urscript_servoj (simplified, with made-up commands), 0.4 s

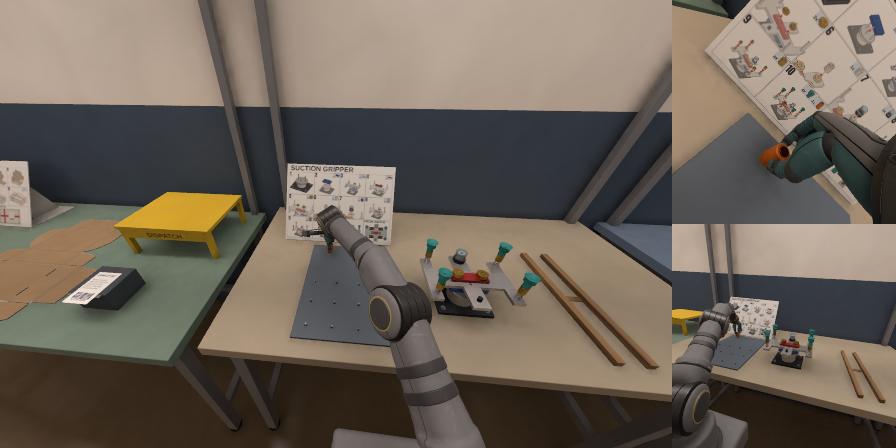R joints -18 56 22 41 -40 54 39, 654 255 29, -1 0 -100, 100 2 -1, 7, tips 13 26 104, 13 55 105, 6 36 57. Torso joints 401. Base. Camera 27 168 563, 82 9 -57, 11 -99 0
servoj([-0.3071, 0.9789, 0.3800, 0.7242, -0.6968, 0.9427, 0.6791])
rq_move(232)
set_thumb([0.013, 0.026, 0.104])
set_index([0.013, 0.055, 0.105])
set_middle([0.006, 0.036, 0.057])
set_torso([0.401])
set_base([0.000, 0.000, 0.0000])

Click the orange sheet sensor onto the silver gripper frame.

servoj([-0.2696, 0.8937, 0.3948, 0.7879, -0.6743, 0.9634, 0.6555])
rq_move(255)
set_thumb([0.014, 0.038, 0.100])
set_index([0.015, 0.043, 0.101])
set_middle([0.006, 0.036, 0.054])
set_base([0.000, 0.000, -0.0004])
